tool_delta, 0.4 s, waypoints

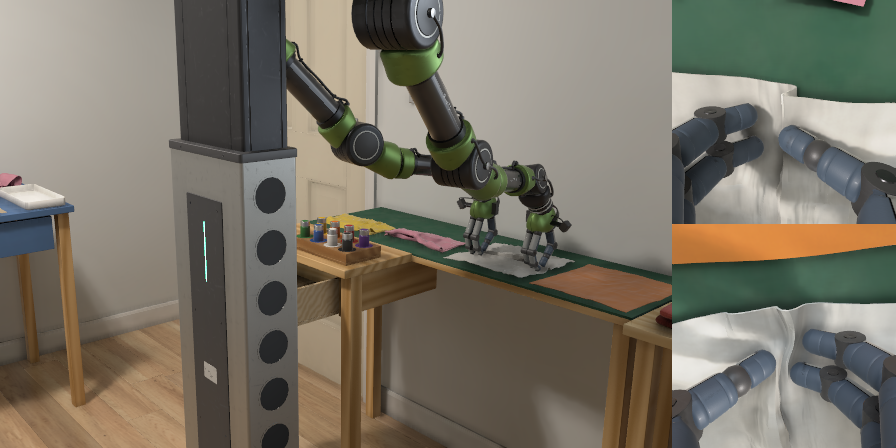R 516 542 1773, -1 100 0, -79 -1 -62, 13, tips 0 -14 141, 12 21 144, -12 11 143. L 399 541 1914, -1 100 0, 75 1 66, 12, tips 0 5 140, 12 -26 145, -12 -21 144. Base. Camera 1337, 0 24 97, 100 0 0

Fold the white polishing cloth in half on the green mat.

R500499502500500500487t500509499i500490499m500490498 L500501503500500500488t500492498i500515498m500508499 B500500500
